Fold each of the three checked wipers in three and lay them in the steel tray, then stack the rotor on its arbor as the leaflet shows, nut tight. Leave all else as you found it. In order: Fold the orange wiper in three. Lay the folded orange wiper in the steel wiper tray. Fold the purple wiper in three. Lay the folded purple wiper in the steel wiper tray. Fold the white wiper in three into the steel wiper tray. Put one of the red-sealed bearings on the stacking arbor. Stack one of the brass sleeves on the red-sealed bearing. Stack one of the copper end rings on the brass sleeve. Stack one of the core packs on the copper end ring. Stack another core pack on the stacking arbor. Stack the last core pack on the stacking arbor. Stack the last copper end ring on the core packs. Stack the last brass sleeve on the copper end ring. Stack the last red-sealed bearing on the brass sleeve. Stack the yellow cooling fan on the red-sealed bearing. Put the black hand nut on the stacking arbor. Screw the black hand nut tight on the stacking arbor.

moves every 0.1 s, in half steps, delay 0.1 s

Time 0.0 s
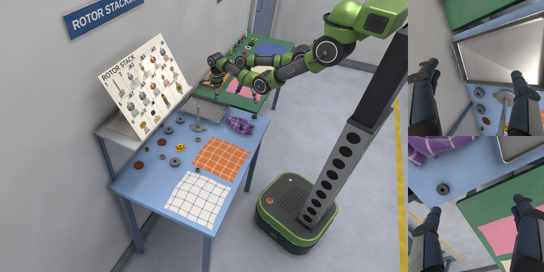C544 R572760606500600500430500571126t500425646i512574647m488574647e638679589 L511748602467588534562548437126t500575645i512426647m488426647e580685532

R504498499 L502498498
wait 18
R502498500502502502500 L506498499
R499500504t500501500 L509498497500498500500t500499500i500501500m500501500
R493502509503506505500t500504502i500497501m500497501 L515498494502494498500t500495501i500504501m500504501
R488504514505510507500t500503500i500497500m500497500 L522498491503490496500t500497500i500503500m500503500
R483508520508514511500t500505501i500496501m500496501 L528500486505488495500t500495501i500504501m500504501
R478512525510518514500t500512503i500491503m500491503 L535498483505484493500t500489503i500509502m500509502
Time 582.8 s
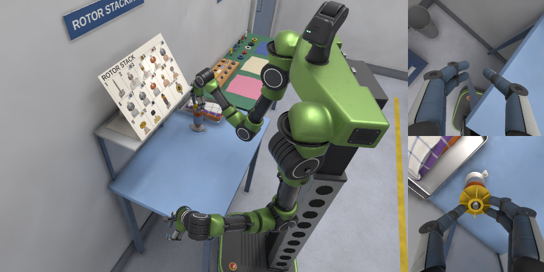C544 R493743557497600497552498415038t500473645i512530646m488526646e560735500 L471762376453588504486488598024t500521646i512480647m488480646e579737380

R502510500
R502512498
R502510498
R502508498
R502506498
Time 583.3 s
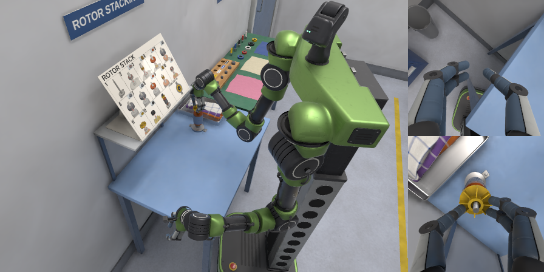C544 R493745557497600497552499414038t500473645i512530646m488526646e561735499 L471762376453588504486488598024t500521646i512480647m488480646e579737380

hold
R500504500
hold
R502504500
hold
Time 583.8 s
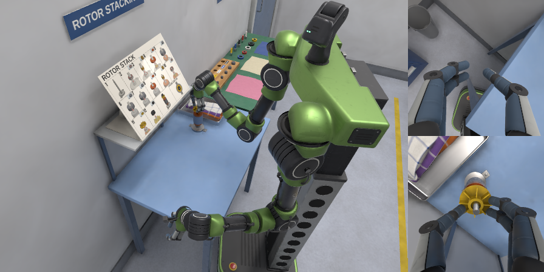C544 R493746557497600497552498415038t500473645i512530646m488526646e562735499 L471762376453588504486488598024t500521646i512480647m488480646e579737380

R502504498
hold
R502498500
R502498500
hold
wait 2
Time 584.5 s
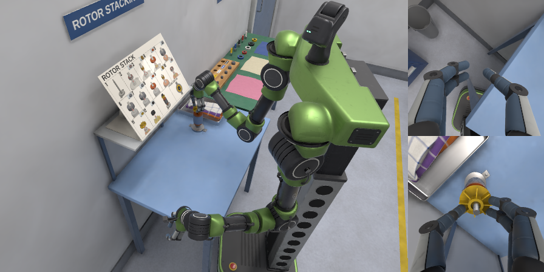C544 R493746557497600497552499415038t500473645i512530646m488526646e562735499 L471762376453588504486488598024t500521646i512480647m488480646e579737380

hold
Rt500510497i500489498
R502500498t500507498i500491498m500496499
Rt500501500i500496500m500501500
Rt500497500i500499500m500504500
Rt500496501i500501500m500505501
Rt500495501i500501500
Rt500494500i500503500m500504500
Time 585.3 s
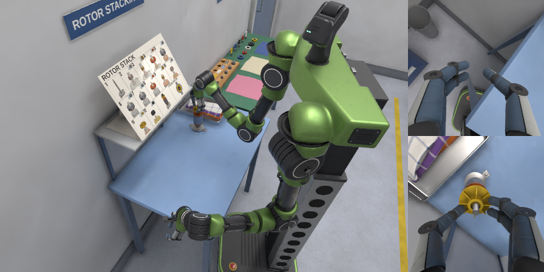C544 R493746557497600497552499414041t500471645i512530646m488528646e562735499 L471762376453588504486488598024t500521646i512480647m488480646e579737380

Rt500493500i500504500m500504500
R502496500t500494500i500505500
R502494500t500498500i500504500
R502490498t500501500i500502500
Ri500499500
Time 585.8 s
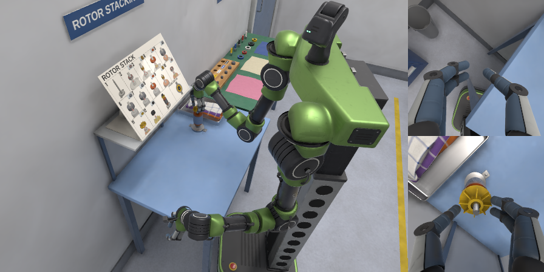C544 R493746557497600497552498415054t500463645i512534646m488533647e562735499 L471762376453588504486488598024t500521646i512480647m488480646e579737380

Ri500499500
hold
hold
R502496500 L502496498
R502490500e498490502 L502490498e500490500
R502478500e498478502 L502478498e500478500
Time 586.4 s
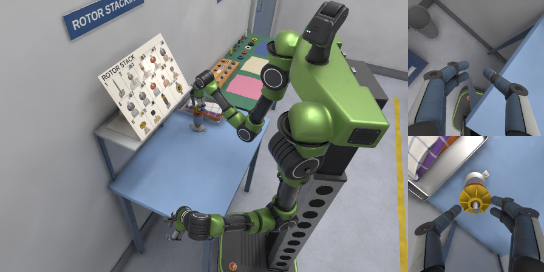C544 R493745557497600497552499415052t500464645i512534646m488533647e562735499 L471761376453588504486488598024t500521646i512480647m488480646e579737380

R502464498e498462502 L502464500e500464500
R502450498e498452502 L502450500e498454500
R502438498e495446503 L502438500e496448499
R502432498e493444505 L502432498e494446499
R502436498e493444505 L500436498e496446499
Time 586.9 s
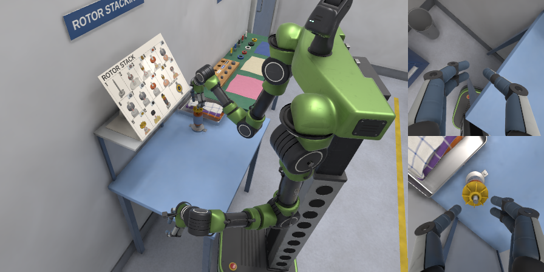C544 R493737557497600497552499415052t500464645i512534646m488533647e561728499 L471753376453588504486488598024t500521646i512480647m488480646e579730380

R502442500e498444502 L500444498e498446500
R500444500e498444502 L502446500e500444500
R502444500e498444502 L502446500e500444500
R502446498e500444500 L502446500e500444500
R502444498e500444500 L502444498e500444500
